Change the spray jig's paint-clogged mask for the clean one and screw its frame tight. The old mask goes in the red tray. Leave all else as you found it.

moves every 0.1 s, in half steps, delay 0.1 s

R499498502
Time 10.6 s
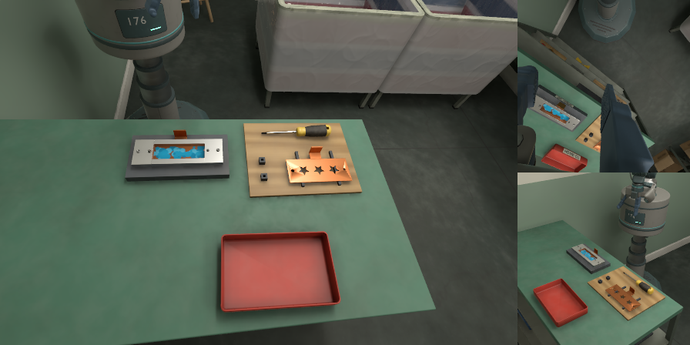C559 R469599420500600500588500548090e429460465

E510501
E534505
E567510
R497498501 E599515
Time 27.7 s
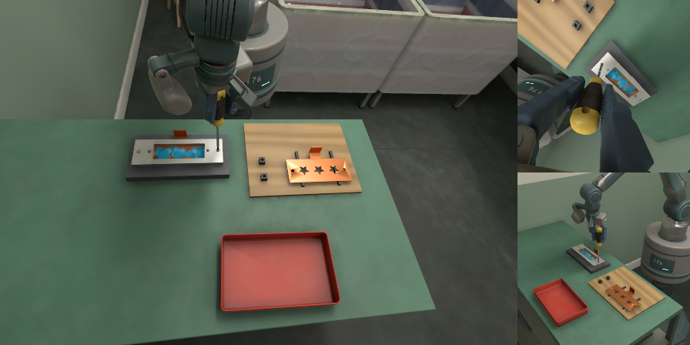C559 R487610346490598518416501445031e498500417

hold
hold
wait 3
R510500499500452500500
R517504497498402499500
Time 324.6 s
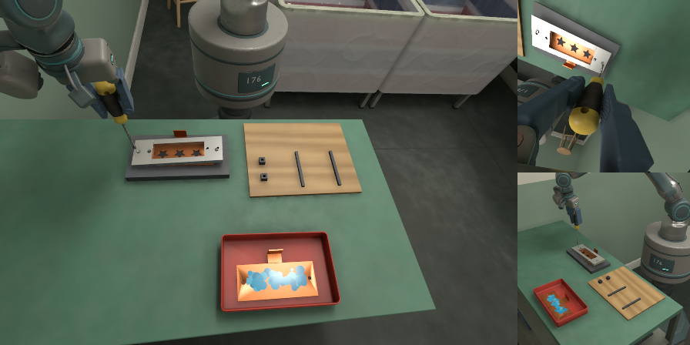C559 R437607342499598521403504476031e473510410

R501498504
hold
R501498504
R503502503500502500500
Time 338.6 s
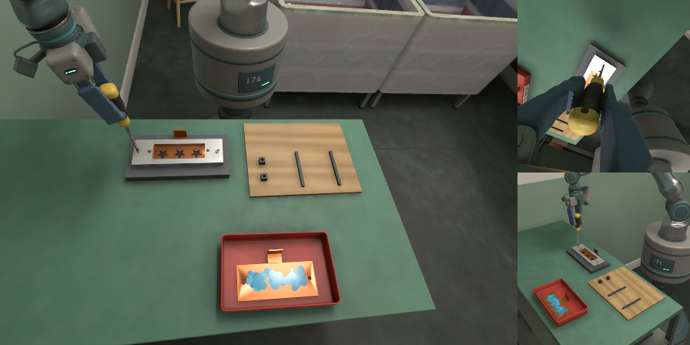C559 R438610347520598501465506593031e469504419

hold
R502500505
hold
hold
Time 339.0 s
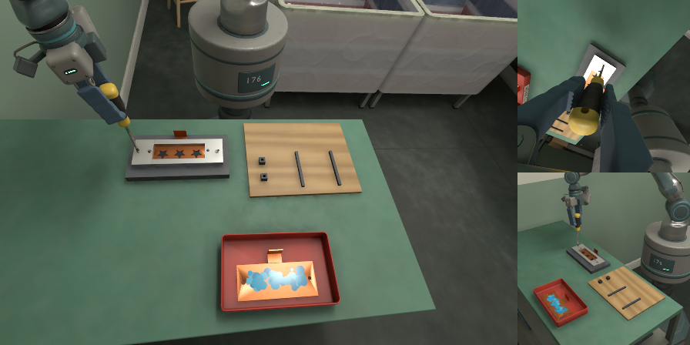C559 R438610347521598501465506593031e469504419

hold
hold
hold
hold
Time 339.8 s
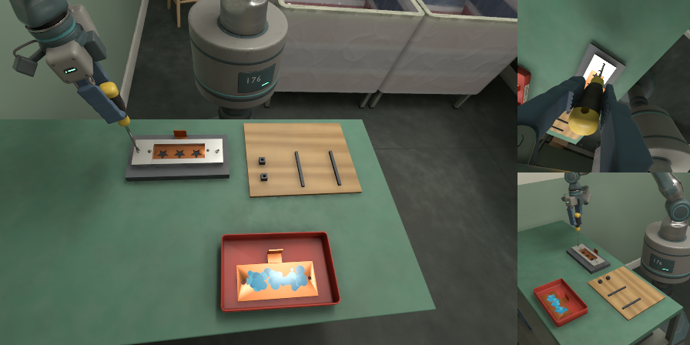C559 R439609347521598502465506594031e469504420

R540470507500514500500
R568480512500522500500
R591490513500530500500
R602494513500534500500
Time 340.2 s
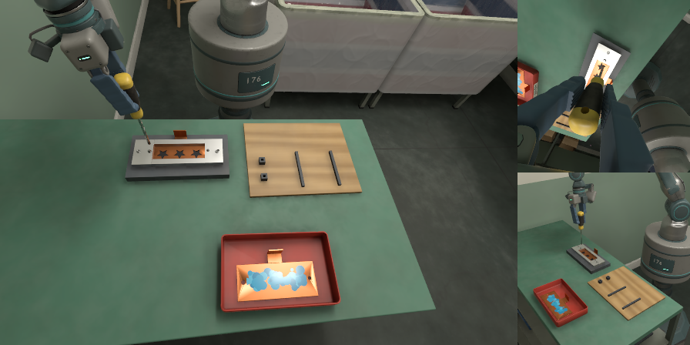C559 R449604349520598500477505597031e474500424

R603496515498536500500
R603496514498536500500
R603494513500534500500
R598494512500532498500
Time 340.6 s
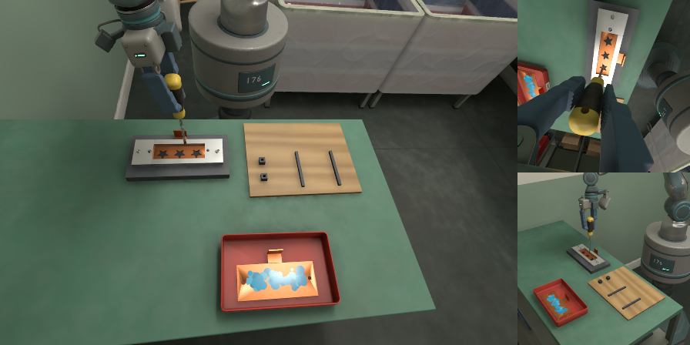C559 R472604351518598493504506600031e486493432

R587496510500528498500
R562496508500520498500
R540496505500512500500
R519496504500506500500
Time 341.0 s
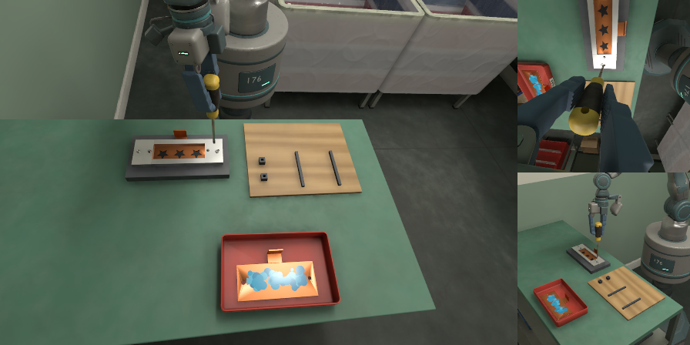C559 R488604353517598490522506597031e493490438

hold
hold
hold
hold
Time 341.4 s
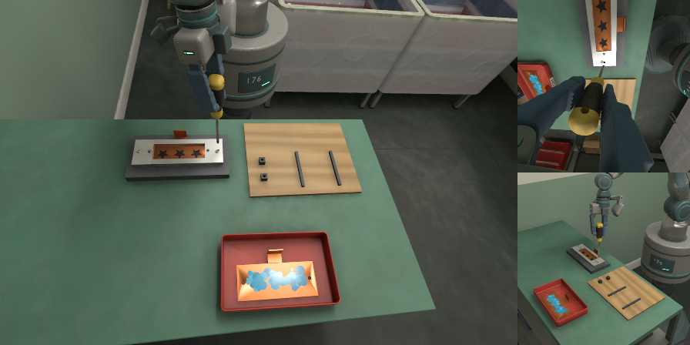C559 R490604353517598490524506597031e494490438

hold
hold
hold
hold
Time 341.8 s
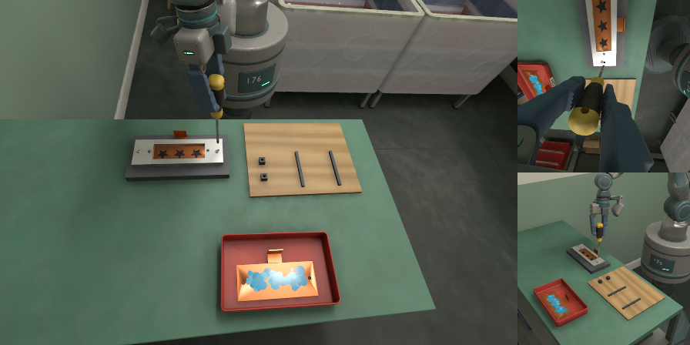C559 R490604353517598490524506597031e494490438

hold
hold
hold
hold
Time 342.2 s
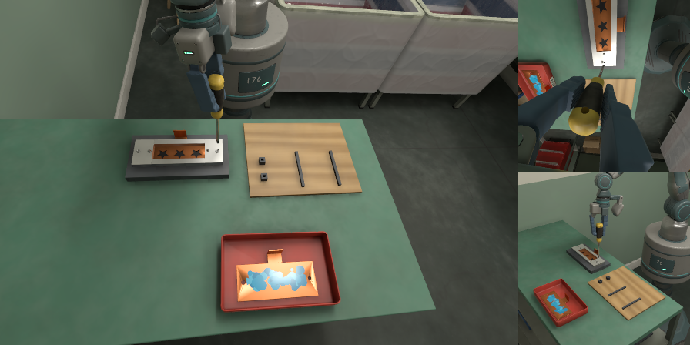C559 R490604353517598490524506597031e494490438

hold
hold
hold
hold
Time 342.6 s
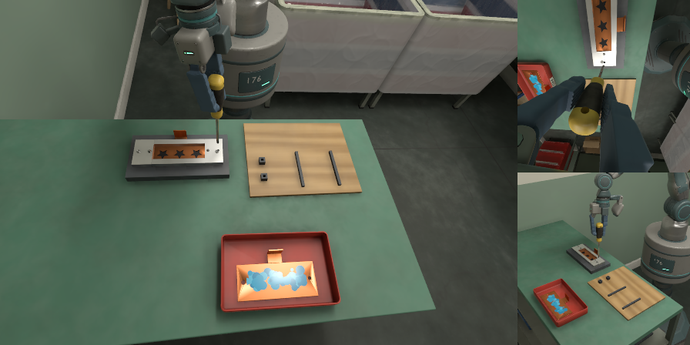C559 R490604353517598490524506597031e494490438

hold
hold
hold
hold
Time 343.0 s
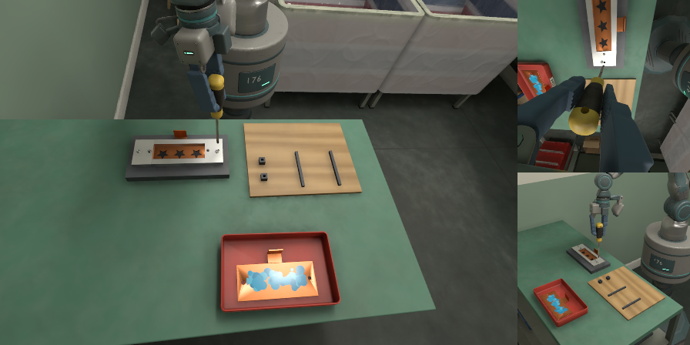C559 R490604353517598490524506597031e494490438

hold
hold
hold
hold
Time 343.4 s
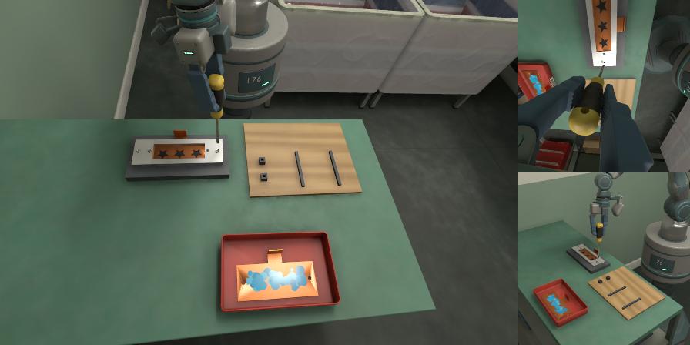C559 R490604353517598490524506597031e494490438

hold
hold
hold
hold
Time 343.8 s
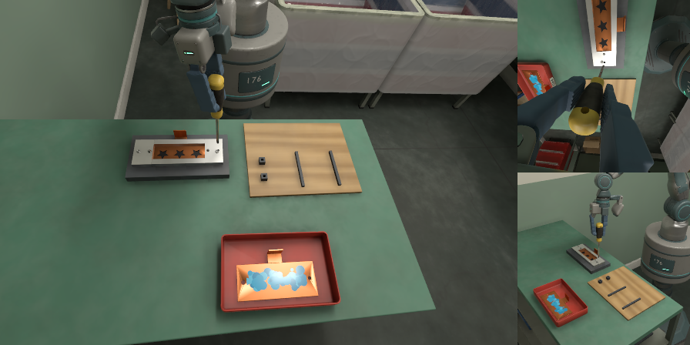C559 R490604353517598490524506597031e494490438

hold
hold
hold
hold
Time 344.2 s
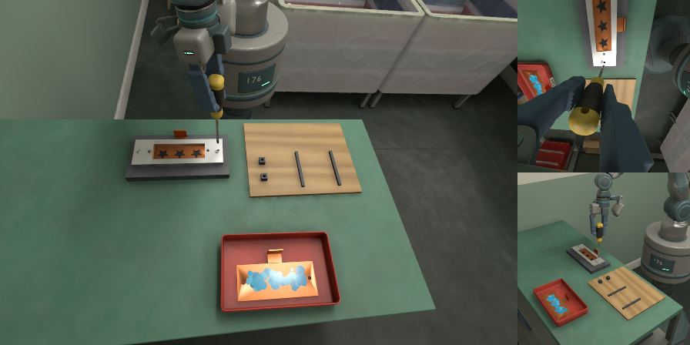C559 R490604353517598490524506597031e494490438

hold
hold
hold
hold
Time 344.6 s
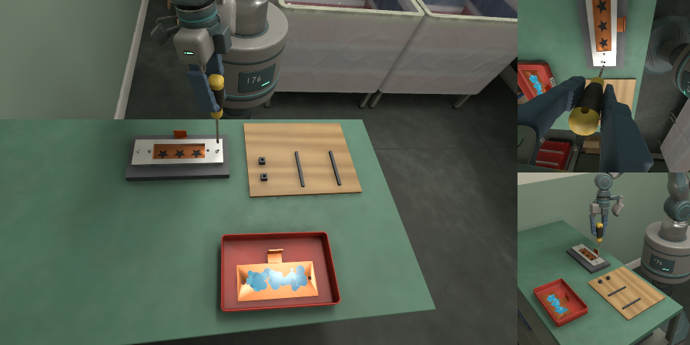C559 R490604353517598490524506597031e494490438

hold
hold
hold
hold
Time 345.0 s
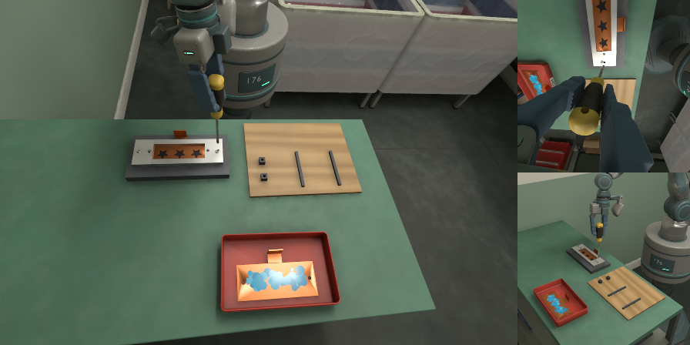C559 R490604353517598490524506597031e494490438

hold
R501482504
R503466505500498500500
R511462514500484498500
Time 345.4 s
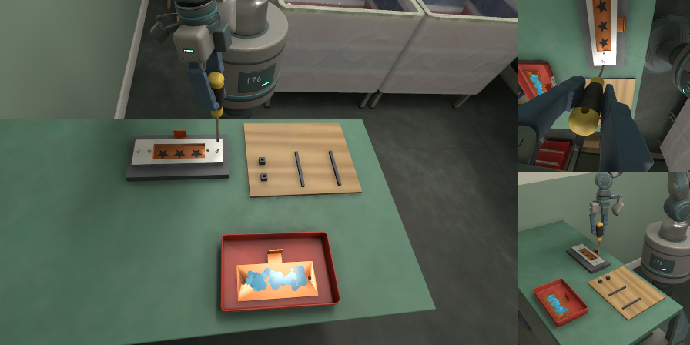C559 R490601353517598490524506597031e494489439

R525468521500466500500
R552478529503460514500
R576490534505462530500
R589506535503476544500
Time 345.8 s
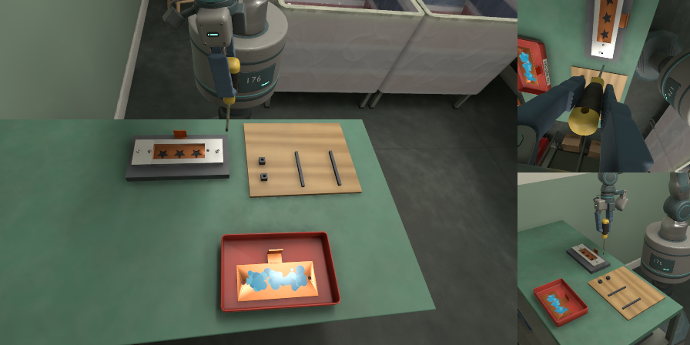C559 R498596357512599495500505600031e497488444

R591518531500490552500
R590528528496496554500
R588534527496496554500
R584540527495496554500
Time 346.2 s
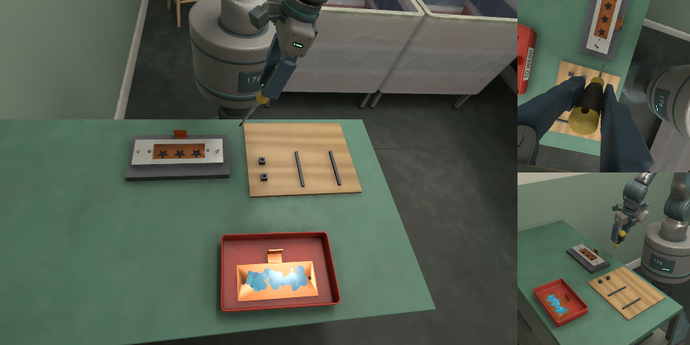C559 R518601364473596495490503599031e508488444

R580546528495498554500
R575552528494498556500
R571558528494498556500
R565564528494496556500
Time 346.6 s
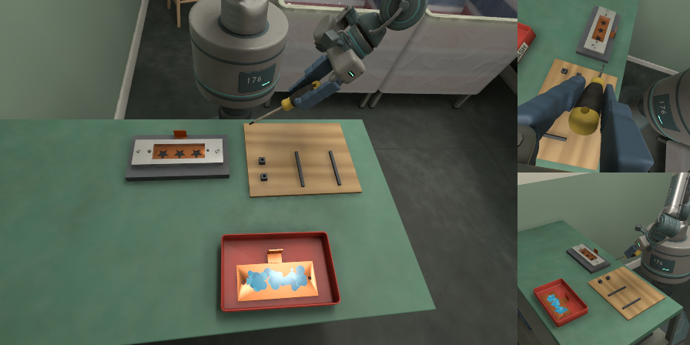C559 R535612369436577490487502599031e530496432

R559566529494496554500
R551568529493498554500
R543572526493498552500
R530576518494498542500
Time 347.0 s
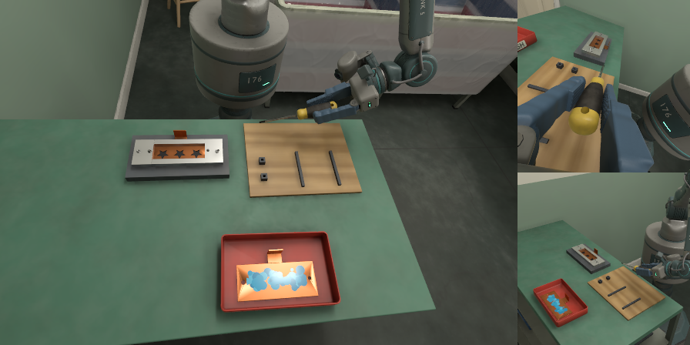C559 R548627375411544486485501599031e559519422

R516576514496498528500
R503564509498498512500
R498548502
R498532500500500498500
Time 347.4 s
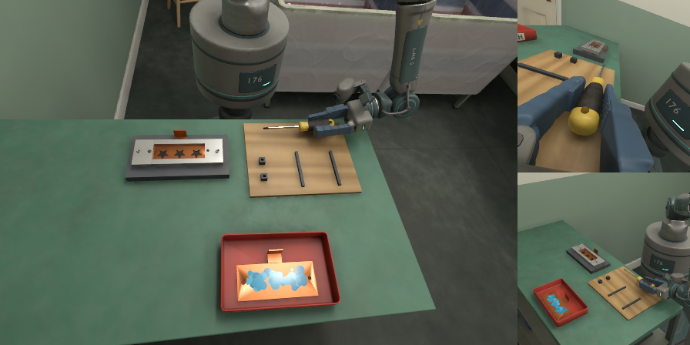C559 R552643378405526484483500599031e575542417

R498520500
R498508502
R498502502500500500521
hold
